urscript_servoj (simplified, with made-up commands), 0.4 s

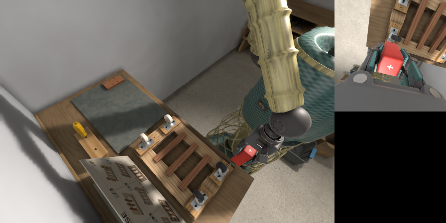R joints 140 4 65 123 -51 -52 68, 429 176 1100, 2 1 -100, 44 -90 0, 42. Torso joints 666. Base. Camera 821 259 1652, -25 -52 -81, -94 33 8
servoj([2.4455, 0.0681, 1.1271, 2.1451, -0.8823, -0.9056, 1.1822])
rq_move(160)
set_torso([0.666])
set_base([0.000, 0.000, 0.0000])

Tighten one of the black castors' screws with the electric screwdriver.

servoj([2.4473, 0.0624, 1.1150, 2.1521, -0.8877, -0.8864, 1.2052])
rq_move(252)
